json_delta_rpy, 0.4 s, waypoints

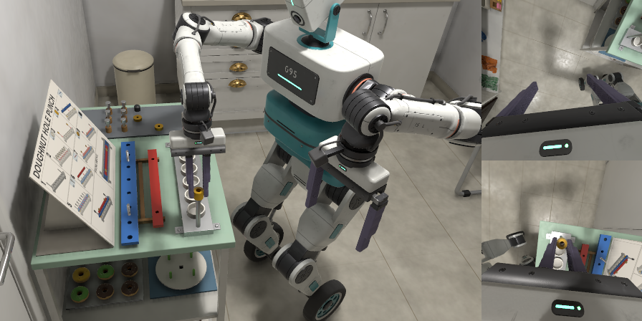R 517 92 147, 8 16 -98, 90 -44 0, 25. L 430 449 300, 0 0 -100, 0 -100 0, 128. Base. Camera 998 816 972, -50 -59 -64, -79 61 6

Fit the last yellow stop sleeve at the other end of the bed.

{"right": {"position": {"x": -0.6, "y": -0.5, "z": -54.9}, "grip": 0.18}, "left": {"position": {"x": 0.1, "y": 0.1, "z": 0.3}}, "base": {"forward": -0.3, "left": 0.0, "turn_left": 0.0}}
